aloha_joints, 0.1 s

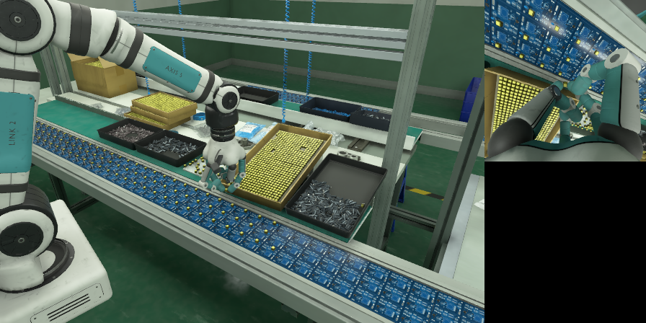R joints 3 10 115 1 55 -83, 513 -23 61, 1 1 -100, 19 98 1, 28, tips 0 27 100, 26 -9 109, 7 10 147, -16 21 108, -11 -4 147. Torso joints 471. Base. Camera 77 -656 565, 54 69 -49, 78 -62 -2
[0.057, 0.167, 2.011, 0.009, 0.957, -1.444, 0.18, 0.000, 0.027, 0.100, 0.026, -0.009, 0.109, 0.007, 0.010, 0.147, -0.016, 0.021, 0.108, -0.011, -0.004, 0.147, 0.471, 0.000, 0.000, 0.000]

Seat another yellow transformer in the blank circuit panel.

[0.181, 0.183, 1.999, 0.008, 0.955, -1.472, 0.18, 0.000, 0.027, 0.099, 0.026, -0.009, 0.109, 0.006, 0.009, 0.146, -0.016, 0.022, 0.108, -0.011, -0.003, 0.146, 0.471, 0.000, 0.000, 0.000]
